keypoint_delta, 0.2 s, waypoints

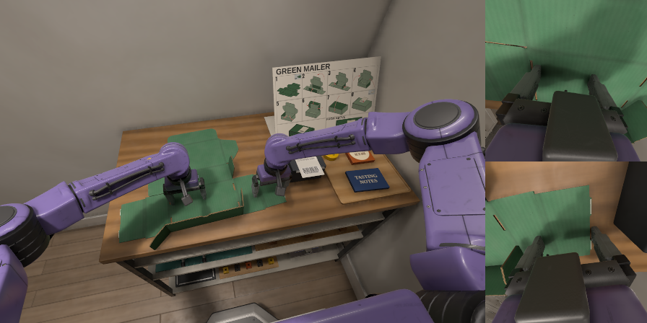R 91 681 413, -4 100 0, 96 4 26, 94. L -183 681 381, 0 100 1, 98 0 20, 94. Base. Head -12 52. Camera 1476, 0 79 62, 100 0 0

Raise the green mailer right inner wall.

R494500501498499498498501498 L500511500500500500500500500 B500500500 E500497
